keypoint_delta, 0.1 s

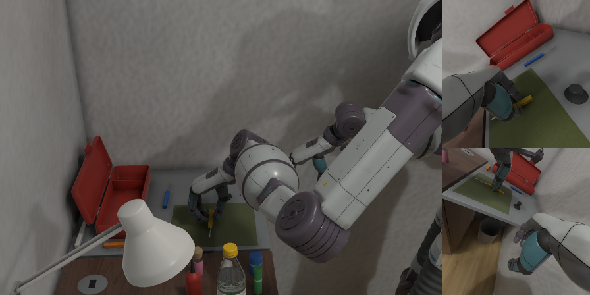R 217 1009 1628, 0 100 0, -97 0 26, 46, tips 21 25 153, 30 92 154, 6 91 154. L -70 1017 1504, 0 100 -1, 100 0 0, 8, tips 21 -42 153, 30 -70 155, 6 -71 154. Base. Camera 1043, -2 47 88, 100 4 0

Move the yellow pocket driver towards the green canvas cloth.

R500500500496500501504500499t500500500i500500500m500500500 L500503500492500501509500501t501488496i500509497m500503499 B500500500
